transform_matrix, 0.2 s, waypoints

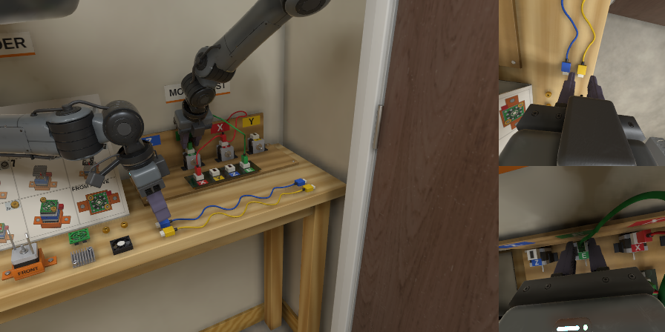R 504 -115 87, 42 33 -85, 62 -79 0, 27. L 174 -155 65, 12 -17 -98, -80 -61 0, 27. Base. Camera -428 -457 479, 88 16 -44, 16 -99 -2
right matrix: 0.668 0.616 0.417 0.504 0.521 -0.788 0.328 -0.115 0.530 -0.002 -0.848 0.087; gripper: 0.027
left matrix: 0.592 -0.796 0.124 0.174 -0.779 -0.605 -0.166 -0.155 0.207 0.002 -0.978 0.065; gripper: 0.027
base: 0.000 0.000 0.000

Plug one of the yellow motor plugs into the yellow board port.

right matrix: 0.668 0.616 0.417 0.498 0.521 -0.788 0.328 -0.118 0.531 -0.002 -0.848 0.098
left matrix: 0.592 -0.796 0.124 0.174 -0.779 -0.605 -0.166 -0.154 0.207 0.002 -0.978 0.066
